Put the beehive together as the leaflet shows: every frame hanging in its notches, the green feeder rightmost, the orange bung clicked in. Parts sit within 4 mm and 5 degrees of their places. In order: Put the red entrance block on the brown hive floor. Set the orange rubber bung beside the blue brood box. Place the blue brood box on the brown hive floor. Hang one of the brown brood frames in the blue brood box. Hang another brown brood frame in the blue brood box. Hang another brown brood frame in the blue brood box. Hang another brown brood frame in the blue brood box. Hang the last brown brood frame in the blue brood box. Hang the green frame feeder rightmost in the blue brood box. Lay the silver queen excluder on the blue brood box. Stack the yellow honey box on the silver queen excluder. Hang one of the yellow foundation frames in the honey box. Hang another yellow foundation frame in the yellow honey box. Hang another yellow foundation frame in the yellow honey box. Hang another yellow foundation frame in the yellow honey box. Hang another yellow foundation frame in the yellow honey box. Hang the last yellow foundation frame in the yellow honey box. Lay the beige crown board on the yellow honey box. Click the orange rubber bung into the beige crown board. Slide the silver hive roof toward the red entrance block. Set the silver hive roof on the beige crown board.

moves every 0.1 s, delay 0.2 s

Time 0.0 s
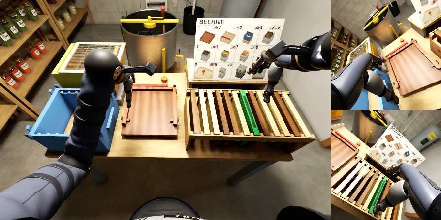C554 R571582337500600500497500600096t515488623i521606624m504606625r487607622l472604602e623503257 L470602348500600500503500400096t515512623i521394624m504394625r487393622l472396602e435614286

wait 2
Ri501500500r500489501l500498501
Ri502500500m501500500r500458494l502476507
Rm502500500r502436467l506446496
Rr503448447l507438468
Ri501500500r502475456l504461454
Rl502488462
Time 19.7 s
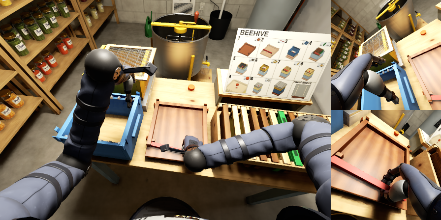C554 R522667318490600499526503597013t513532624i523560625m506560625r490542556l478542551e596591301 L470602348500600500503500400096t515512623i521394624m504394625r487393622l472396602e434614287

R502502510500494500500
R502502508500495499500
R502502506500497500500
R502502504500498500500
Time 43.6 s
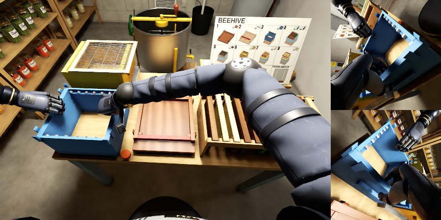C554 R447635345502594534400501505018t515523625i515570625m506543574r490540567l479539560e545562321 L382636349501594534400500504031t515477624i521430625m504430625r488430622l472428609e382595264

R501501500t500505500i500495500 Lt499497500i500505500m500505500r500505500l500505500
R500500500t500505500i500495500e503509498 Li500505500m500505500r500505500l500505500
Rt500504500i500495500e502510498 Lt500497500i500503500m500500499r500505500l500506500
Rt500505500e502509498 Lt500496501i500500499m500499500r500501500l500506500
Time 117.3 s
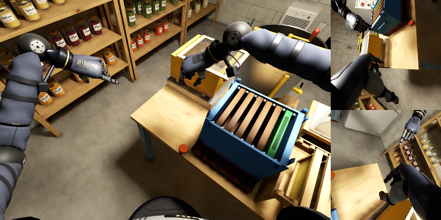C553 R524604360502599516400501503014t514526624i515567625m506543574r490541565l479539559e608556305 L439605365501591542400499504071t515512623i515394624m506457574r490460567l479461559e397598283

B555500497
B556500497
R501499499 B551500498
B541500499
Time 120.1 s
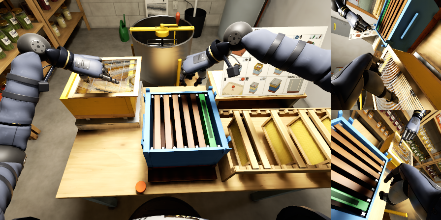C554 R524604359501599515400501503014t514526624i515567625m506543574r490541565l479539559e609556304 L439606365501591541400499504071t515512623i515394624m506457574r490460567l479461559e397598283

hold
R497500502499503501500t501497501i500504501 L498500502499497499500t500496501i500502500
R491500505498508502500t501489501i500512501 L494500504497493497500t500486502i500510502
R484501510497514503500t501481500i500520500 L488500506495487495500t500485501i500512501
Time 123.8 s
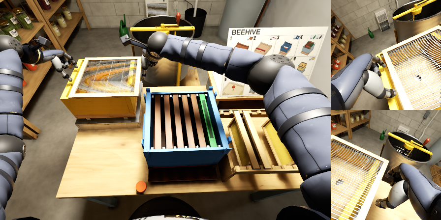C554 R477612388469595499497500600047t515504625i515589626m506543574r490541565l479539559e562561322 L400612385531595501504500400047t515496624i515411625m506456574r490460566l479461559e398594287

R499507500 L503507500
R498505500 L504506500
R496502499 L505503500
R494500499 L506501500
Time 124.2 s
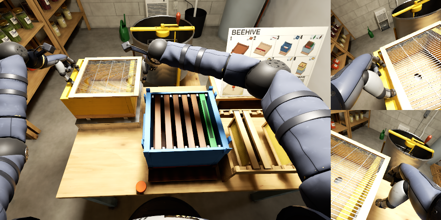C554 R476616388469595499497500600047t515504625i515589626m506543574r490541565l479539559e562564322 L401616385531595501504500400047t515496624i515411625m506456574r490460566l479461559e398596286

R494500500 L506499500
R493499500t501503500i500498500 L506499500t502500500
R493498499t503508500i501494500m500500497r500500498l500500498 L506498500500500499500t504500500
R494496498t504511500i502491500r500500497l501500497 L506496501i503500500
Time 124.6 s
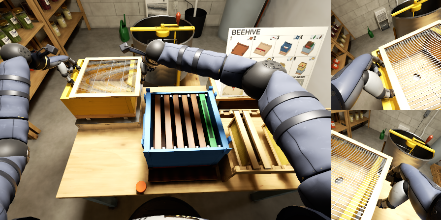C554 R475617388470595499497500600047t513504624i514589626m506543574r490541565l479539559e560564322 L402617385530595501504500400047t512496624i514411625m506456574r490460566l479461559e399597286

R495489498t504508500i502492500m500500497 L505490501t506500501
R495482498t504504500i502495500m500500497r500500497l501501497e499489502 L505483500i504500501
R494481497t504499501i502499501m500500497r500500497e500489501 L505482499t508500501
R495484497t504498501i502500501m500500497e500491501 L505485500
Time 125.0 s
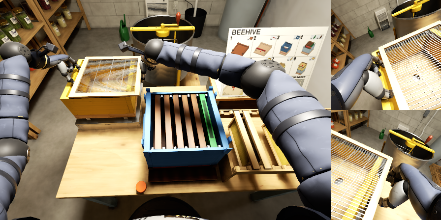C554 R475616388470595499498500600039t511510624i513585625m506543571r490541563l479539557e559564322 L403615385531595501504500400047t511496624i513411625m506456574r490460566l479461559e399597286

R494490497i502501500r500501499 Lt506501500i503501500
Rt505497500m500500501r500500501l500500501 L505497501t504495500i502507500m500500499r500499499
Rm500500502r500500502 Lt504488500i502513500m500500497r500500497l500500497
Ri503501500m500500503r500500502l500500502 Lt504484500i502516500l501500497
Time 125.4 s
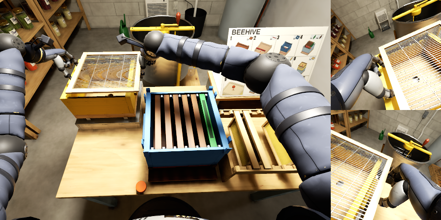C554 R475610388470595499498500600041t510509625i512586626m506544568r490541560l479540555e560560323 L403610385531595501505500400047t512496625i514411625m506456574r490460566l479461559e398595288

R495497497t505497500r500500502 L505498499t504491500i502507500m500500497r500500497
R498496495m500500502r500500502l500499502 L507497498t503499500i502500500m500500497r500500497l501499498
R501495493i502503501 L511497495t503504500i502496500m500500497r500500497l500500498
R507494489 L517496491t503506500i502496500m500500497r500499498l500500498
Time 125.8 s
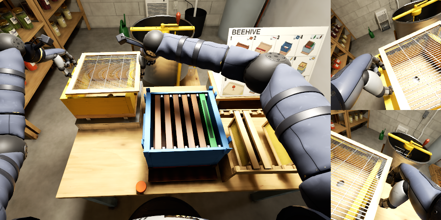C554 R474610388470595499498500600042t509508624i513586625m506543571r490541562l479540557e560560322 L403609385531595501505500400032t512485624i513420625m506456571r490460563l479461557e398595288

R514493484m500500501r500500501 L523495486i502496501l500500499
R521494479499499501500i502502500 L531496481t503506501m500500501r499499501l500500501
R527495476 L536497478i502497500
R530497474l500500501e537497492 L540498476t504505500m500500503r500500502l500500502
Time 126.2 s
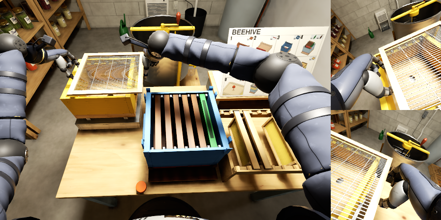C554 R479608384470595499498500600042t510508624i513587626m506543572r490541564l479539558e567559322 L408608381531595501505500400037t511488624i513416625m506456568r491459560l479460554e398597285

R531498473e539496489 L541499475i502497500r500500502l500500502e510517489
R531498472 L541499474m500500502r500500502
R531499472 L541499474m500500502r500500502
R532499473 L541499475l501500501
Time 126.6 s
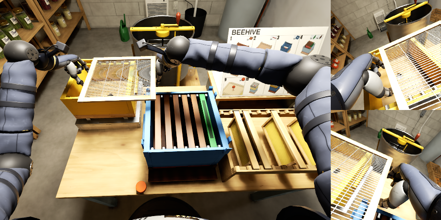C554 R493608374470595499498500600042t510508624i513587625m506543573r490541565l478539559e584559318 L422608371530595502505500400040t511491624i513414625m506456570r490459562l478460556e400604279

R532498473m500500501 L541500475499502499500
R531498473e536496478 L541499474t504504500m500500501r500500501
R531499473e533494477 L541499474
R531498472 L541499474
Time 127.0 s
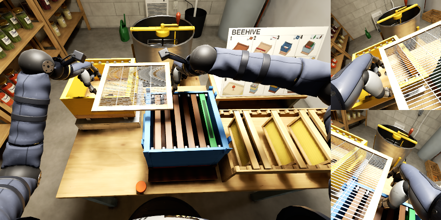C554 R509608363470595499498501600042t510508624i513587625m506543573r490541565l478539559e600559310 L438608361531595501505500400041t511491624i513414625m506456572r490459564l479460558e404610275

R532498472 L541500474l500500501
R532499473 L541499474
R531499473 L541500474
R531499473 L540500474
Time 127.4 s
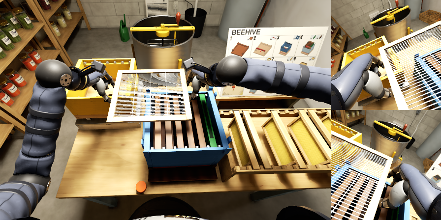C554 R525608352470595499498501600042t510508624i512587625m506543573r490541565l478539559e616557298 L453608350531595501505500400042t510492624i512414625m506456573r490459565l479460558e409615272

R530499474 L540500475
R528501475 L538501476
R525503477 L534503478
R519505481 L528505482
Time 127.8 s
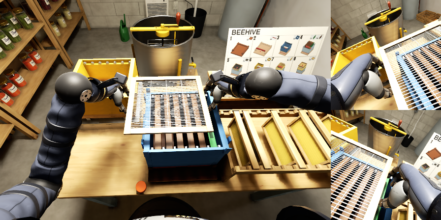C554 R540608342470595499498501600042t510508624i512587625m506543573r490541565l478539559e628556282 L469608339531595501505500400042t510492624i512413625m506456573r490459565l479460559e416618272

R513505486 L523506487
R506505490 L516505491
R501503494 L510504495
R498501496 L507502497
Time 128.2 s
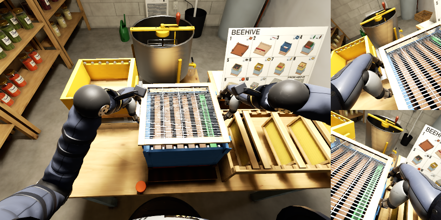C554 R551610334470595499498501600043t510508624i512587625m506543573r490541565l478539559e635555268 L479610332531595501505500400042t510492624i512413625m506456573r490459565l479460559e422621270

hold
hold
hold
R495501499 L504501500
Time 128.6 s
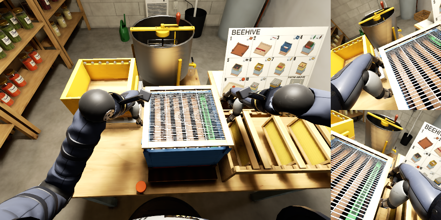C554 R552611333470595498498501600043t510508624i512587625m506543573r490541565l478539559e636554265 L481611331531595501504499400042t510492624i512413625m506456573r490459565l479460559e423622269

R495502500501498501500 L504503500501501499500
R494505500 L504505500
R495508500501498500500 L504507500i503498500
R496509500t505496500i503502500r500500501 L503509500t505504500i503497500m500500501
R497508499t505495500i503504500 L502508500t505505500i503496500r500500501l500501501
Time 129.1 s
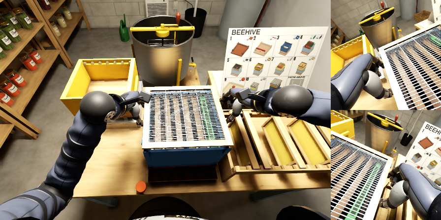C554 R552613333470595499498500600043t510508624i512588625m506543573r490541565l478539559e635555265 L481613331531595502505500400042t510492624i512413625m506456573r490459565l479460559e422622268

R499506499t505494500i503505500m500500501l501500501 L500505499t505506500i503495500m500500501
R501503499t505494500 L497503499501500500500t505506501
R503501500t505494500i503504500 L495502499t505505501i503495501
R504500500 L494501500t504504500i502496500
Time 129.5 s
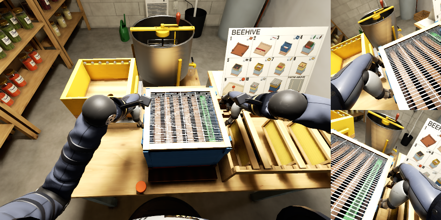C554 R553616333470595499497500600046t511506624i513589625m506543574r490541565l479539559e635556265 L481616331531595501504500400046t512495624i513411625m506456574r490459566l479461560e421623265

R504500500t503497500 L495500500t503503500
R504501500 L496501500t501501500i500501500
Rt499501500i499499500 Lt499499500i499501500
hold
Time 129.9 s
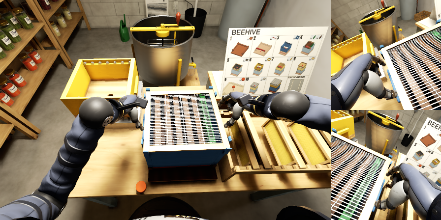C554 R555617333470595499496500600053t516500624i516593625m506543574r490541566l479539560e636556264 L479617331531595502504501400054t516500624i516406625m506456574r490459566l479461560e419623263

hold
R500495500 L499495500t499499500
R500489500 L498489500
R497484502501498499500 L494482503501503501500
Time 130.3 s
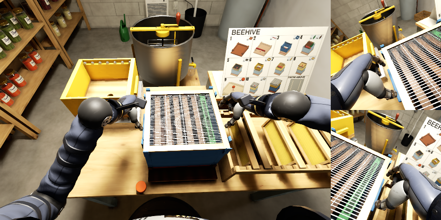C554 R555617333470595499496500600052t515501624i515592625m506543574r490541566l479539560e636555263 L479617331531595502504501400052t516499624i515407625m506456574r490459566l479461560e419623263

R491481505502495498500t500506500i500495500 L488479507502506502500t500496500i500504500
R480482512504491496500t500514500i500487500e494496522 L478483514504510505500t500488500i500512500
R470486518506487494500t500514500i500487500 L468488521506515507500t500488500i500512500
R460492522508483493500t500513500i500487500 L460493526509520509500t500489500i500512500
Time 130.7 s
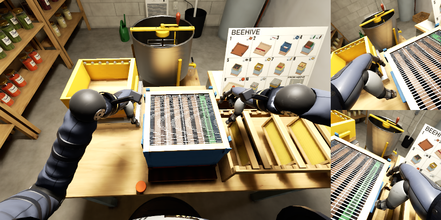C554 R553611335471596499493498600051t515502624i515591625m506543574r490541566l479539560e635554265 L476610332530595502500503400051t515498624i515408625m506456574r490459566l479461560e417621268

R453497525509480492500t500500501i500499500 L456498529510523510500t500490500i500510500
R450499527510479491500t500504500i501494500m500500499l500500499 L455500530510524511500t500492500i500505500
R451499527511479491500t500501500i500497500m500501500l499500500e464501548 L454500530511524511500t500498500i500504500
R451500526511479491500t500504500i500495500m500501500l499500500e464497543 L454500529511524510500t500498500i500502500
